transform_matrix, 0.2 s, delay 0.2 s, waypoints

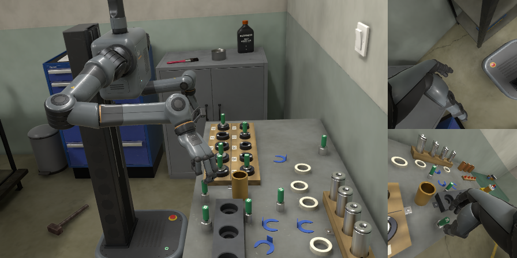R 402 -544 950, 0 0 -100, 59 -81 0, 39, tips 17 19 123, 26 74 124, 6 74 125, -13 40 66. L 239 316 776, -62 9 -78, -78 -5 62, 96, tips 17 13 122, 29 -106 123, 6 -107 125, -18 -107 121. Base. Camera 492 -1485 1543, -10 90 -42, 99 8 -8
right matrix: 0.806 0.591 -0.002 0.402 0.591 -0.806 0.001 -0.544 -0.001 -0.003 -1.000 0.950; gripper: 0.039; thumb: 0.017 0.019 0.123; index: 0.026 0.074 0.124; middle: 0.006 0.074 0.125; ring: -0.013 0.040 0.066
left matrix: -0.013 -0.782 -0.623 0.239 -0.995 -0.052 0.086 0.316 -0.100 0.621 -0.777 0.776; gripper: 0.096; thumb: 0.017 0.013 0.122; index: 0.029 -0.106 0.123; middle: 0.006 -0.107 0.125; ring: -0.018 -0.107 0.121
base: 0.000 0.000 0.000

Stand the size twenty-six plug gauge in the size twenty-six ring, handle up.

right matrix: 0.802 0.598 0.001 0.401 0.598 -0.802 -0.001 -0.543 0.000 0.001 -1.000 0.937; gripper: 0.030; thumb: 0.017 0.024 0.123; index: 0.026 0.070 0.124; middle: 0.006 0.069 0.125
left matrix: -0.005 -0.781 -0.624 0.239 -0.995 -0.059 0.082 0.316 -0.101 0.621 -0.777 0.776
